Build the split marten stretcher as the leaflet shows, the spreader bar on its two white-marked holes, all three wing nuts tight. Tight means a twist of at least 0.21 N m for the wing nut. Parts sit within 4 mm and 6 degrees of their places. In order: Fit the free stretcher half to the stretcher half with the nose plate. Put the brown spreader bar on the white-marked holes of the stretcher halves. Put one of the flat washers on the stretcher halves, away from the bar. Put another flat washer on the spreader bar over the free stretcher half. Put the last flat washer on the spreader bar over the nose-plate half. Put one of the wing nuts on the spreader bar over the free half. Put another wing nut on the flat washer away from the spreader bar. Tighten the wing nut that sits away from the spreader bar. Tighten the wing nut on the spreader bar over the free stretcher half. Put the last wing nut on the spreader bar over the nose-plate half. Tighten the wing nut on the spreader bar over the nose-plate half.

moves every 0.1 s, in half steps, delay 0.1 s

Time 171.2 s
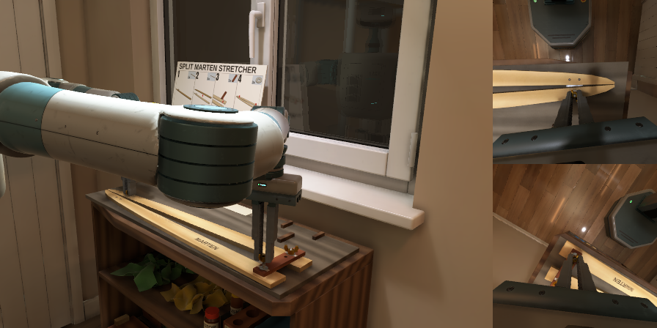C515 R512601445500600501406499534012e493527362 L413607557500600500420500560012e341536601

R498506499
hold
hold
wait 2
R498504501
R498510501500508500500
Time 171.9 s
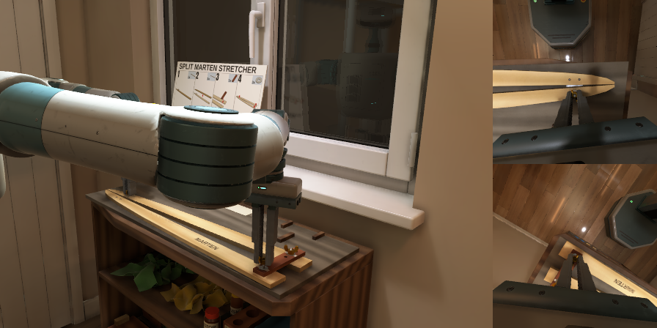C515 R512602444500600501406499534012e493528361 L413607557500600500420500560012e341536601

R498510501500546500500
R498504501500590500500e504498505
R498500499500626500500
R498498499500642500500
R498498499500648500500
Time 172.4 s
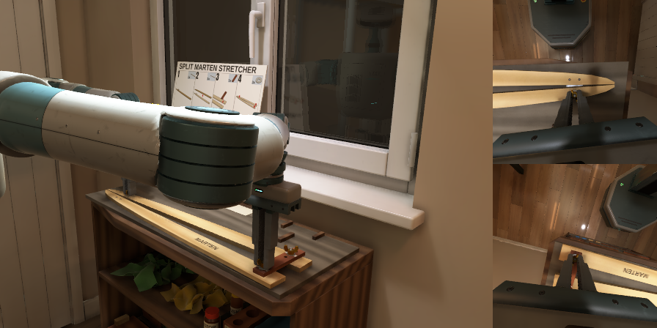C515 R513604444500600500426500567012e493528362 L413607557500600500420500560012e341536601

R498498499500648500500
R498498499500650500500
R498498499500650500500
R496498499500650500500e503498503
R496498499501648502500
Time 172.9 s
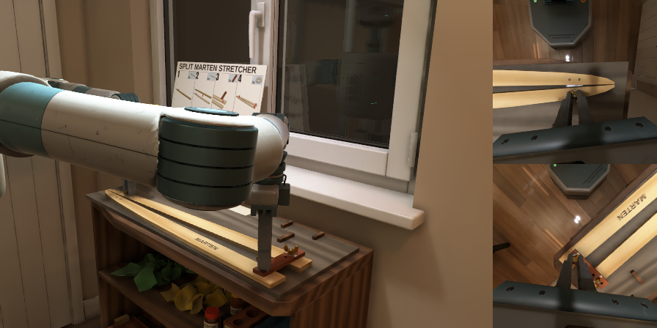C515 R513604444500600500520500598012e492528361 L413607557500600500420500560012e341536601

R496498499501648502500
R496498499501650502500
R496498501500650500500
R496498501500650500500
R496498501500650500500
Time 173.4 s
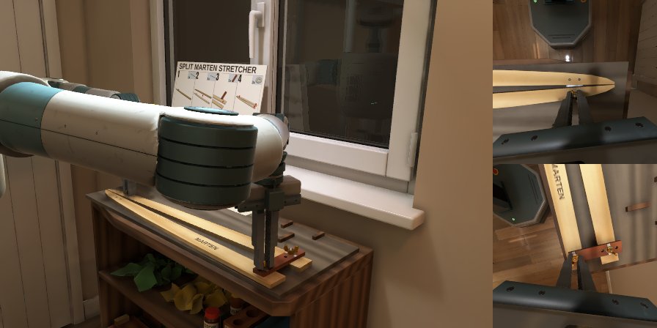C515 R513604444500600500595500532012e492528361 L413607557500600500420500560012e341536601

R496498501500650500500e503498503
R496498499500650500500
R496498501500650500500
R496498501500650500500
R496498501500648500500
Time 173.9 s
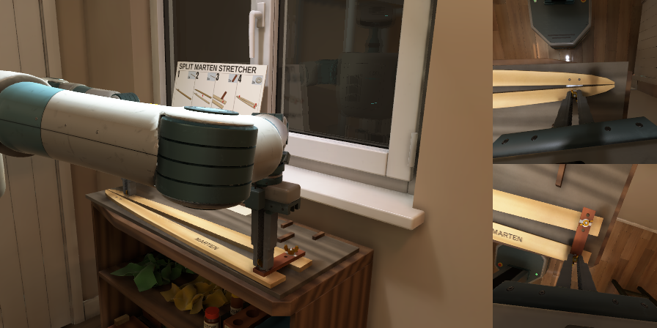C515 R512604444500600500568500427012e493528361 L413607557500600500420500560012e341536601

R498498501500648500500
R498498501500648500500
R498498501500650500500e503498503
R498498501500650500500
R498498501500650500500
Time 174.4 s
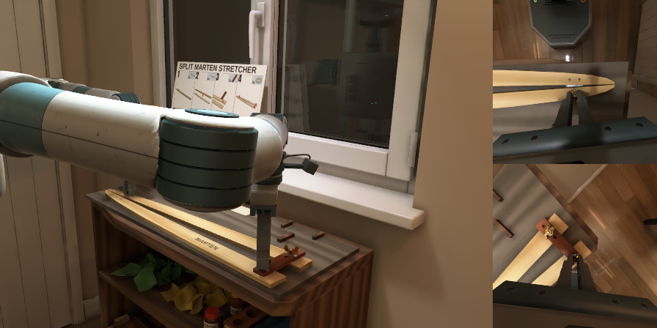C515 R512604444500600500472500404012e493528362 L413607557500600500420500560012e341536601

R498498501500650500500
R498498501500650500500
R498498499500642500500
R498498499500604500500
R498498499500560500527
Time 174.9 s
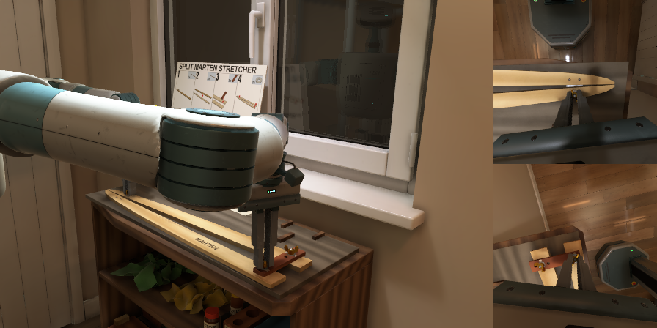C515 R512604445500600500406500466012e493529362 L413607557500600500420500560012e341536601

hold
hold
hold
R496498501500492500500
R496498501500452500500
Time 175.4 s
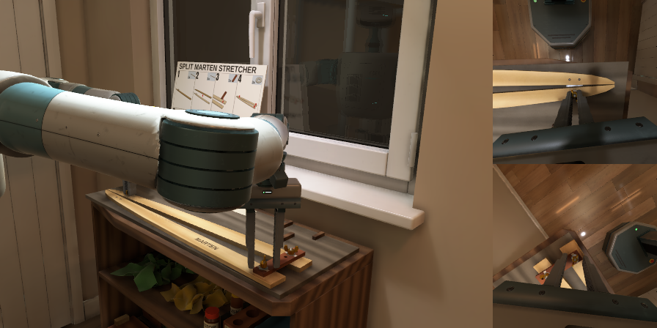C515 R512604444500600500400500492039e493529362 L413607557500600500420500560012e341536601

R496496499500408500500
R498496499500374500500e502494501
R498496499500358500500
R498496499502352499500
R498498499502350499500
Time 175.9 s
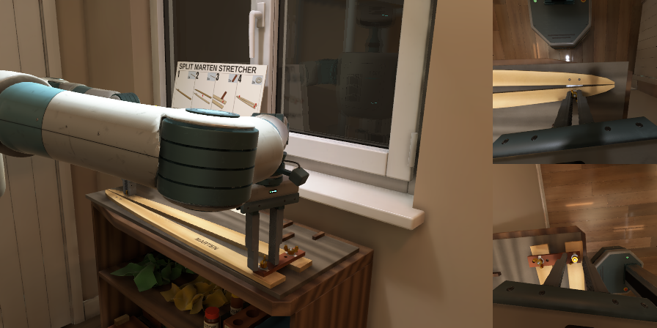C515 R512604444500600500422500437039e493528362 L413607557500600500420500560012e341536601

R498498499502350499500
R498498499499352498500
R498496499499352498500
R498496501499352498500
R498496501500350500500
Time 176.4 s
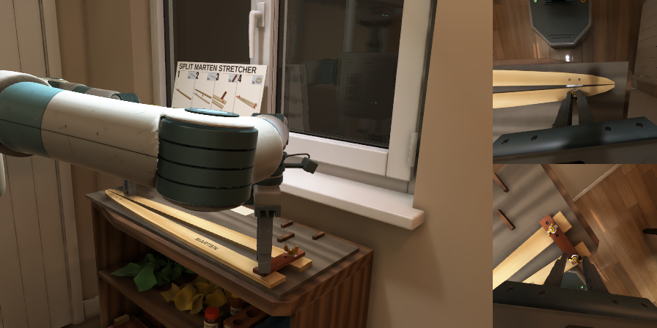C515 R512604444500600500515500401039e492528361 L413607557500600500420500560012e341536601

R498498501500350500500e502496501
R498498499500350500500
R498496499502350499500
R498496501500350500500
R498498501500352500500
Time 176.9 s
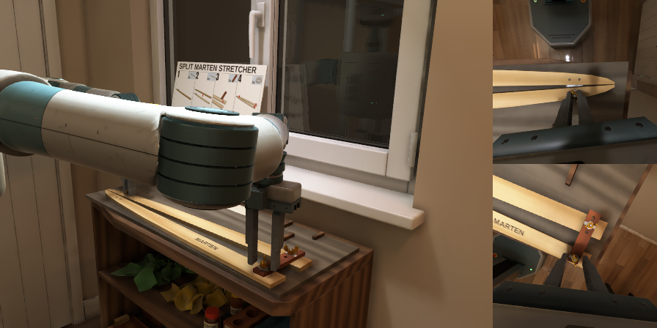C515 R512604444500600500593500463039e492528361 L413607557500600500420500560012e341536601

R498498501500352500500
R498498501500352500500
R498496501500350500500e502498501
R498496501500350500500
R496496501500350500500
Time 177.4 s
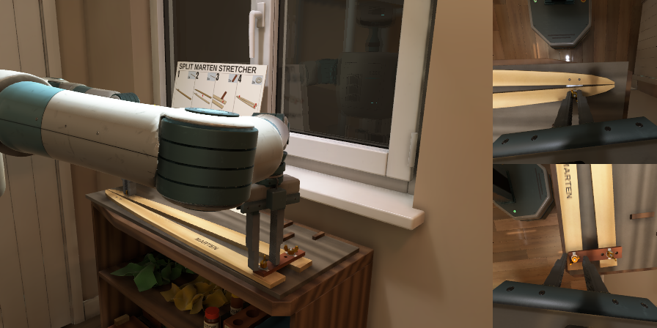C515 R513604444500600500579500562039e493528361 L413607557500600500420500560012e341536601

R496498501500352500500
R496498499500352500500
R498498499500350500500
R498496499499350498500e503498503
R498496501501350498500
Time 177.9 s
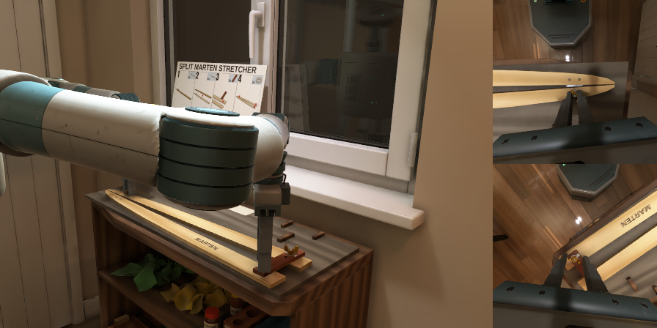C515 R512604444499600500486500599039e493528362 L413607557500600500420500560012e341536601

R498496501502352499500
R498496501500358500500
R498498499500398500500
R496498499499442498500
hold
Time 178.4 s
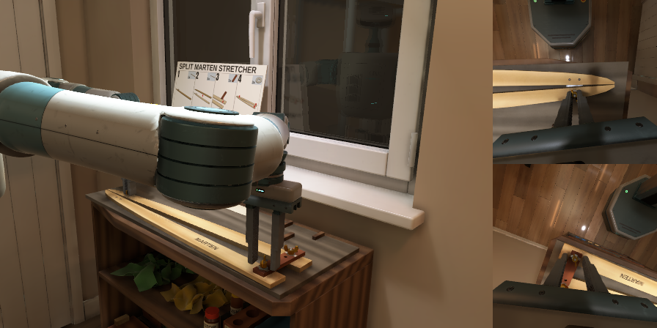C515 R513604444500600500410499543039e493528361 L413607557500600500420500560012e341536601

hold
R498498501500498500500
hold
hold
hold
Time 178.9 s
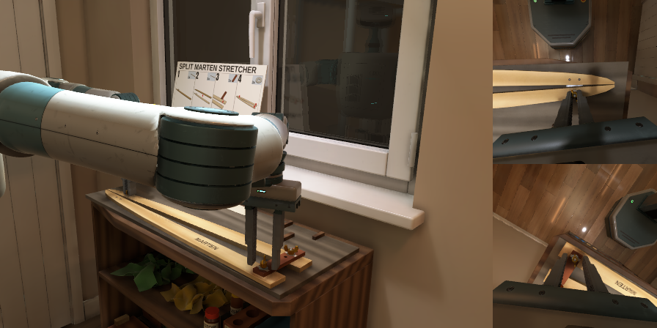C515 R512604444500600500406500534039e492528361 L413607557500600500420500560012e341536601

R498496499500500500461
hold
hold
hold
R498496501500526500500
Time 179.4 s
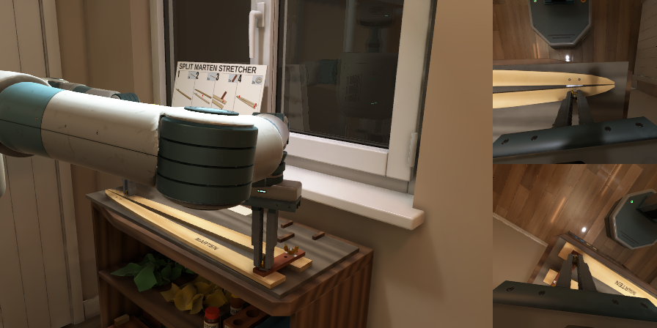C515 R512604444500600500406500534013e492528361 L413607557500600500420500560012e341536601

R498498501500570500500
R498498501500612500500e504498505
R496498501500636500500
R496498499500644500500
R496498499500648500500
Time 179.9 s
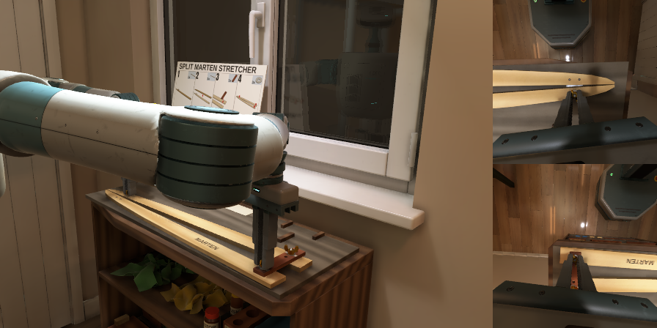C515 R513604444500600500441500581012e493528361 L413607557500600500420500560012e341536601

R496498499500650500500
R498498499500650500500
R498498501500650500500e503500503
R498498501501650502500
R498498501500650500500
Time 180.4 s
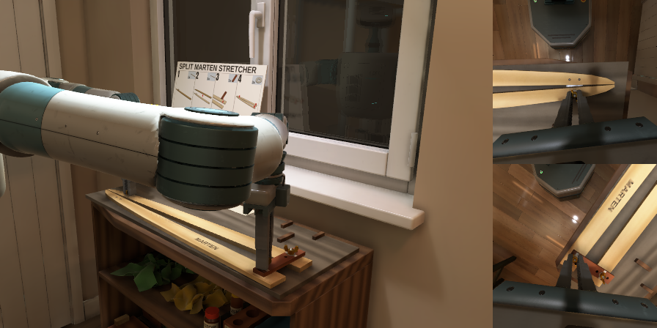C515 R512604444500600500540500592012e493528361 L413607557500600500420500560012e341536601

R498498501500650500500
R498498501500648500500
R498498499500648500500
R498498499500650500500e503496503
R498498499500650500500
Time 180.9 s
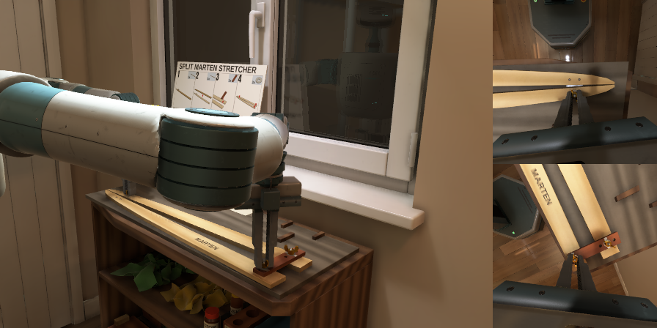C515 R512604444500600500600500501012e493528362 L413607557500600500420500560012e341536601

R498498499500650500500
R498498499500650500500
R498498499500650500500
R496498499500650500500
R496498499500650500500
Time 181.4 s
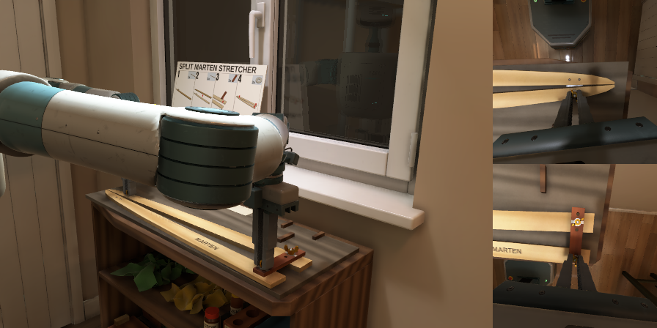C515 R513604444500600500560500420012e493528362 L413607557500600500420500560012e341536601

R496498501500650500500
R498498501500648500500
R498498501500648500500e502498501
R498498501500650500500
R498498501500650500500
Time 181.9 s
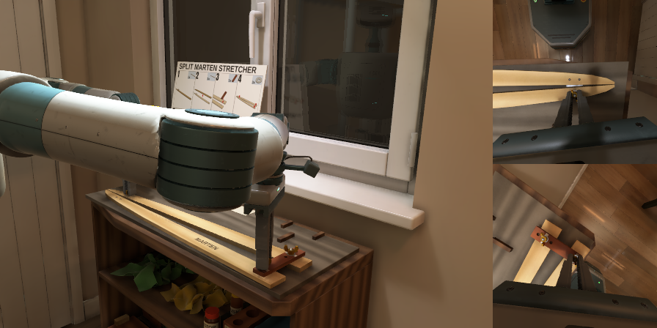C515 R512604444500600500461500408012e493529362 L413607557500600500420500560012e341536601

R498498501500650500500
R498498501500650500500
R498498501500624500500
R498496501500580500500
R498496499500538500527
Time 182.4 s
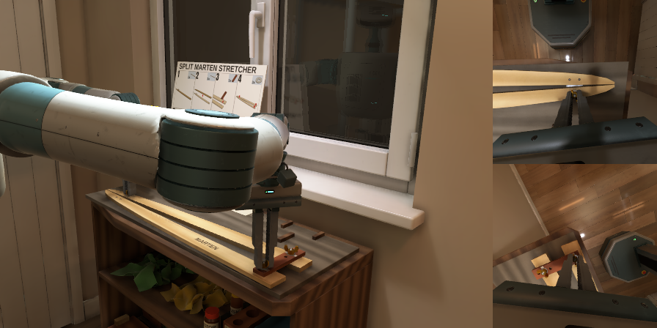C515 R513604444500600500402500481012e493529362 L413607557500600500420500560012e341536601

hold
R496498499
hold
R496498501500474500500
R498498501500430500500
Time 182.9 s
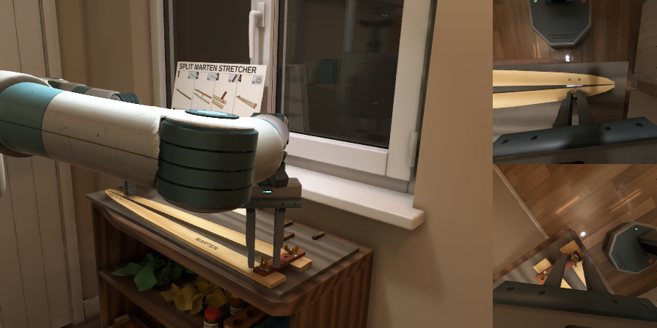C515 R512604444500600500400500491039e493529362 L413607557500600500420500560012e341536601

R498498501502390499500e503494503
R498498499502364499500
R498496499501356498500
R496496499499352498500
R498496501499350498500
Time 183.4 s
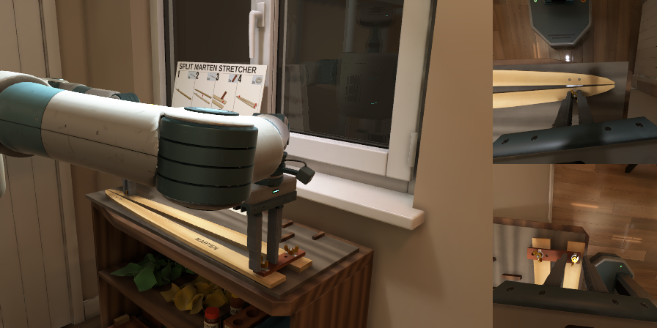C515 R512604444500600501436500423039e492528361 L413607557500600500420500560012e341536601

R498498501500350500500
R498498501500350500500
R496498499500350500500
R496498499500350500500
R498498501502352499500e503494503
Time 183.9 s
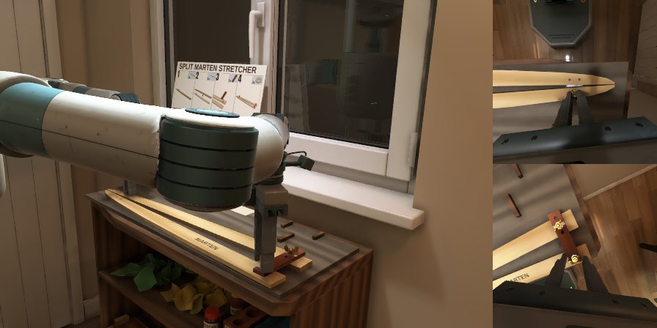C515 R512604444500600500535500406039e493529362 L413607557500600500420500560012e341536601

R498498501502352499500
R498496501502352499500
R498496499499350498500
R498496499499350498500
R498498499499350498500
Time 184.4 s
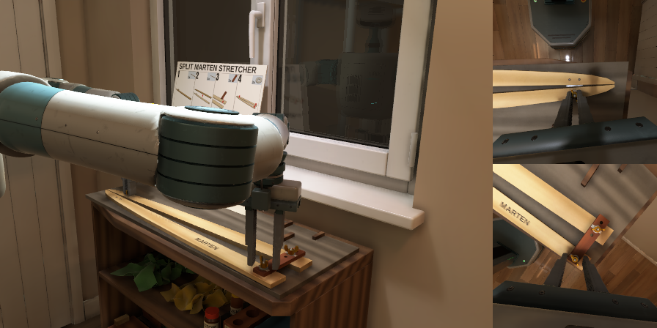C515 R512604444500600500599500483039e493528361 L413607557500600500420500560012e341536601

R496498501500350500500
R496498501500350500500
R498498501500350500500
R498498501500352500500e503498503
R498498499500352500500
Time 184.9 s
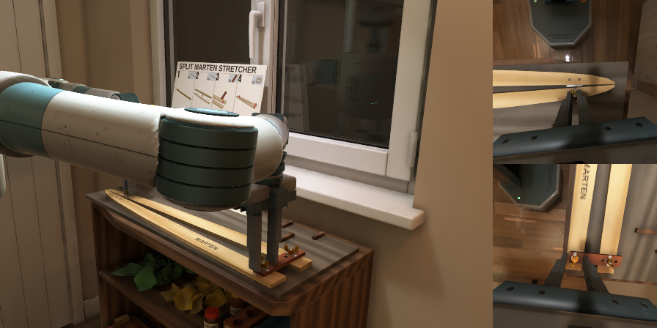C515 R512604444500600500564500577039e493528361 L413607557500600500420500560012e341536601

R498496499500352500500
R498496499499350498500
R498498499499350498500
R496498501499350498500
R496498501500350500500e503498503
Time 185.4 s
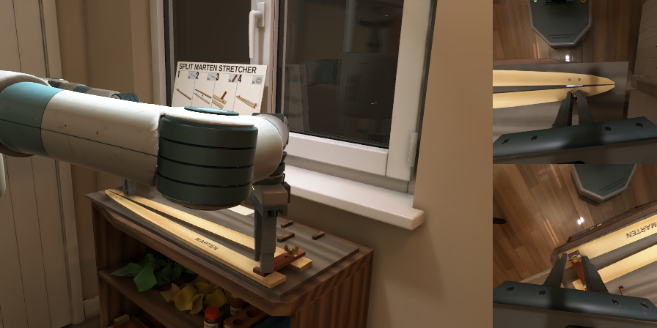C515 R512604444500600500466500594039e492528361 L413607557500600500420500560012e341536601

R496496501500350500500
R498496501500376500500
R498498499500420500500
R498498499
hold
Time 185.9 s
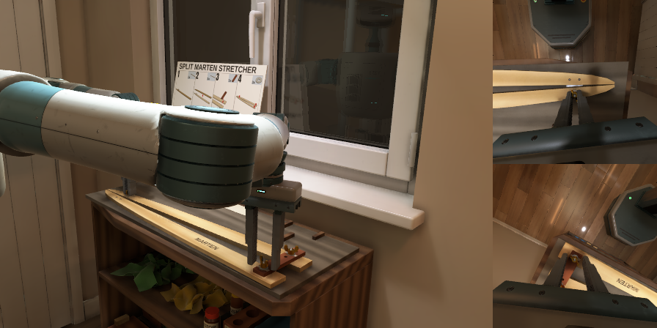C515 R512604444500600500407499537039e493528361 L413607557500600500420500560012e341536601

hold
hold
R498498501499500498461
hold
hold
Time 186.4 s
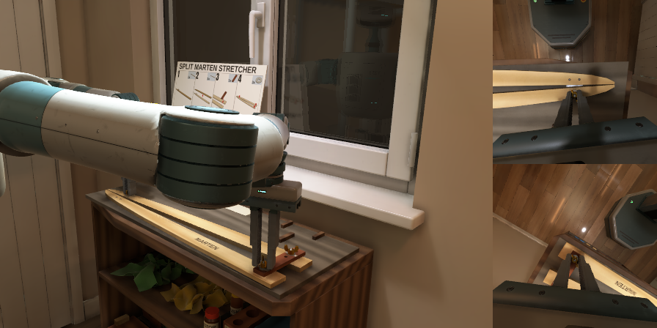C515 R512604444500600500406500534012e493528361 L413607557500600500420500560012e341536601

hold
R496498501500508500500
R496498501500546500500
R496498501500592500500
R498498501500626500500
R498498501500642500500
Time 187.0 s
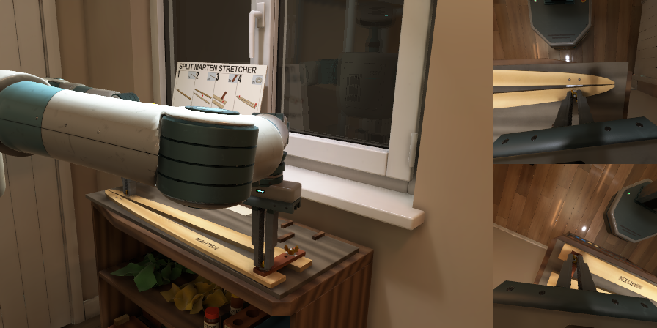C515 R512604444500600500415500552012e493528362 L413607557500600500420500560012e341536601

R498498501500648500500e502498501
R498498499500650500500
R498498499500650500500
R498498499500650500500
R498498499500650500500
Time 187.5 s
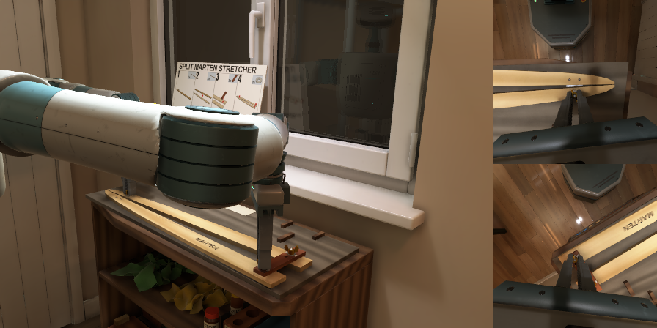C515 R512604444500600500499500600012e493528362 L413607557500600500420500560012e341536601

R498498499500650500500
R498498499500650500500
R498498499500650500500e503498503
R498498499500650500500
R498498499500648500500
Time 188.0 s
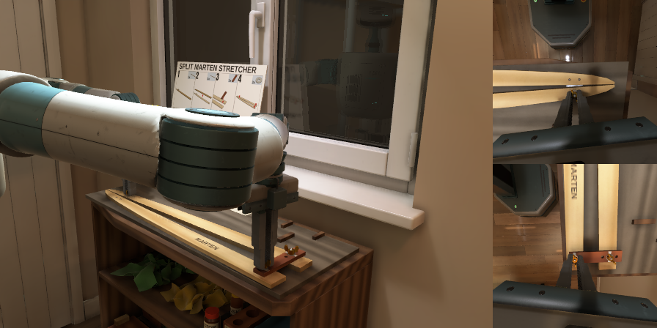C515 R512604444500600500586500551012e493528362 L413607557500600500420500560012e341536601

R498498499500648500500
R498498499500650500500
R498498499500650500500
R498498499500650500500
R496498499500650500500e503496503
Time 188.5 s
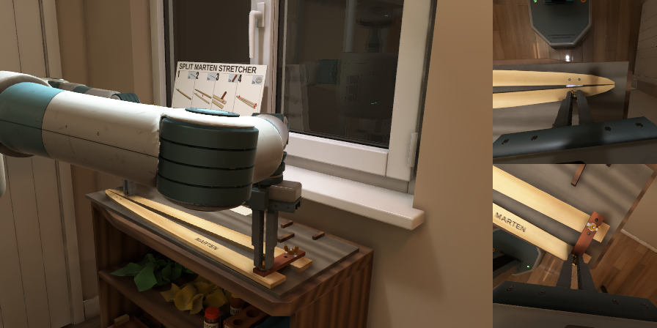C515 R513604444500600500587500451012e493528362 L413607557500600500420500560012e341536601

R496498499500650500500
R496498499500650500500
R496498501500648500500
R496498501500648500500
R496498501500650500500
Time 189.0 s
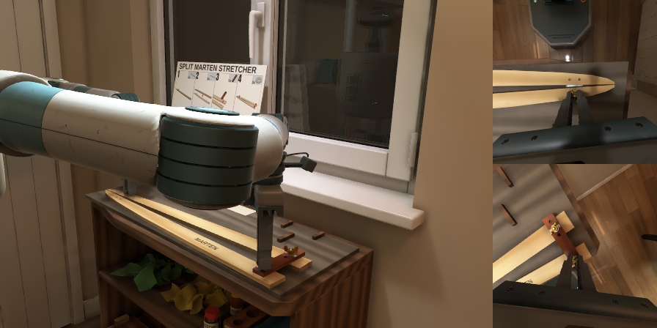C515 R513604444500600500502500400012e493528362 L413607557500600500420500560012e341536601

R496498501500650500500
R496498501502650499500
R496498501502650499500
R498498501500642500500e502498501
R499498502500602500500
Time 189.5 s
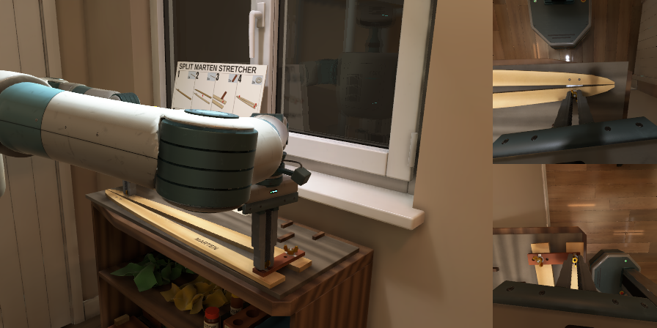C515 R512604444500600500414500448012e492529361 L413607557500600500420500560012e341536601

R499498502500558500527
hold
hold
hold
R498498499500492500500
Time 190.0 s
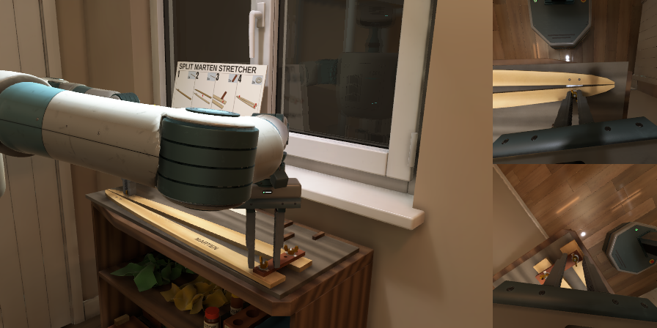C515 R512604444500600500400500491039e493528362 L413607557500600500420500560012e341536601

R498496499500454500500
R498498499500408500500
R496498499500374500500
R496498501502358499500
R498496501502354499500
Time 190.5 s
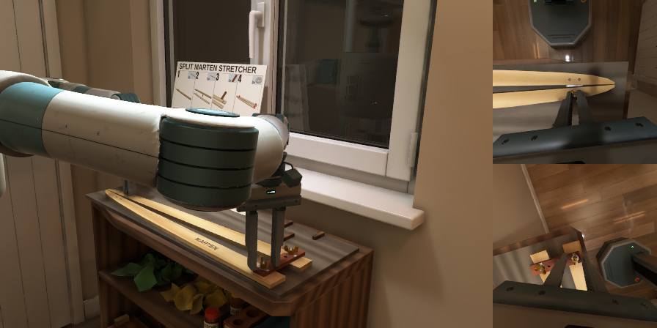C515 R512604444500600500411500454039e493529362 L413607557500600500420500560012e341536601

R498496501502352499500
R498498499499350498500e504496505
R498498499499350498500
R498498501499350498500
R496496501500350500500
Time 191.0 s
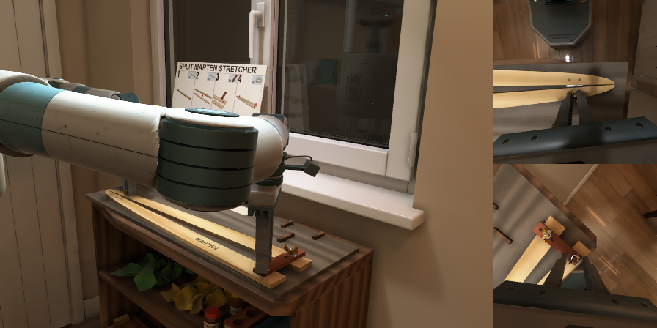C515 R512604444500600500494500400039e493528361 L413607557500600500420500560012e341536601

R496498501500352500500
R498498499500352500500
R498498499500352500500
R498498499500350500500
R498496501500350500500e502498501
